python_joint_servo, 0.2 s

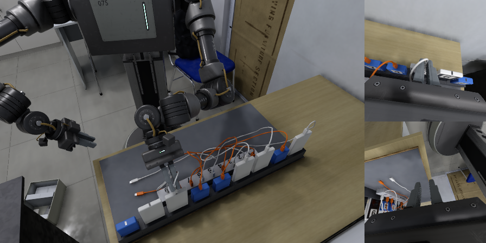R joints 85 42 -107 105 -48 18 43, 451 -163 878, -21 53 -82, -93 -37 0, 20. L joints 48 12 -44 90 -46 -95 -77, 683 147 940, 72 29 -64, 37 -93 0, 7. Torso joints 746. Base. Camera 975 181 1529, -68 0 -74, 5 100 -5
right.servo_j([1.490, 0.730, -1.872, 1.828, -0.838, 0.320, 0.747])
right.gripper.move(0.020)
left.servo_j([0.842, 0.202, -0.764, 1.575, -0.795, -1.660, -1.339])
left.gripper.move(0.007)
torso.move(0.746)
base.move(0.000, 0.000, 0.000)

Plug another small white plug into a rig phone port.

right.servo_j([1.490, 0.726, -1.873, 1.819, -0.839, 0.325, 0.744])
left.servo_j([0.856, 0.219, -0.819, 1.545, -0.781, -1.620, -1.304])
left.gripper.move(0.000)
